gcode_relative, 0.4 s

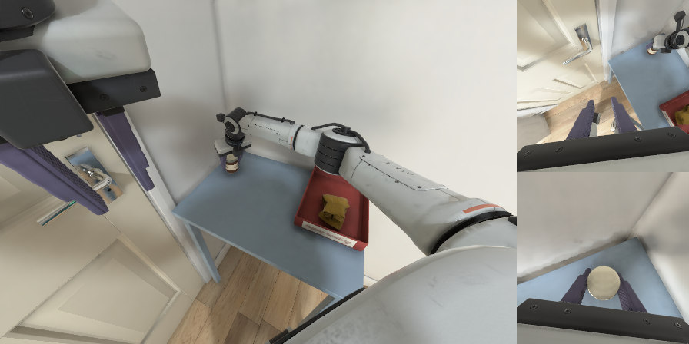R 720 -172 34, 40 5 -91, 12 -99 0, 57. L 341 54 349, 29 10 -95, 34 -94 0, 40. Base. Head -25 42. Camera 146 -35 502, 67 -31 -67, -42 -91 0

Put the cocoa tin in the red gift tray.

T1 G91 G1 X-25.7 Y-30.3 Z54.6 A0.1 B0.2 C-9.8 S45.1
